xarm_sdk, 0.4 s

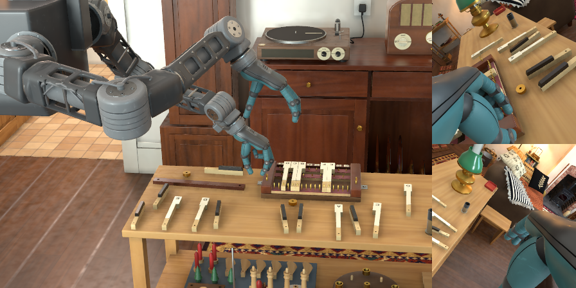R 587 -60 406, 0 0 -100, 100 0 0, 96, tips 15 -12 123, 21 106 124, 4 106 125, -13 107 122. L 504 279 95, 2 -5 -100, -100 -3 -2, 21, tips 15 -29 124, 24 -65 126, 6 -65 125, -10 -40 65. Base. Camera 768 -1673 1019, -18 90 -39, 98 18 -4
right.set_servo_cartesian([587.0, -60.4, 406.3, -180.0, 0.0, 90.0])
right.set_gripper_position(850)
right.move_thumb(14.9, -12.0, 123.1)
right.move_index(21.1, 105.6, 124.2)
right.move_middle(3.9, 106.3, 125.3)
right.move_ring(-12.6, 106.7, 121.6)
left.set_servo_cartesian([504.4, 278.8, 95.0, -178.7, -3.1, -88.2])
left.set_gripper_position(188)
left.move_thumb(15.0, -28.5, 124.4)
left.move_index(23.8, -64.5, 125.7)
left.move_middle(6.0, -65.0, 125.4)
left.move_ring(-10.0, -40.2, 65.2)
base.move(0.0, 0.0, 0.0)

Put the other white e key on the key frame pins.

right.set_servo_cartesian([586.9, -60.4, 406.2, -180.0, 0.0, 90.0])
left.set_servo_cartesian([416.7, 218.9, 95.2, -179.1, -2.0, -88.2])
left.set_gripper_position(190)
left.move_thumb(15.1, -28.4, 124.4)
left.move_index(23.9, -64.7, 125.7)
left.move_middle(6.0, -64.8, 125.3)
left.move_ring(-10.0, -40.1, 65.3)
base.move(-0.1, 0.0, 0.0)
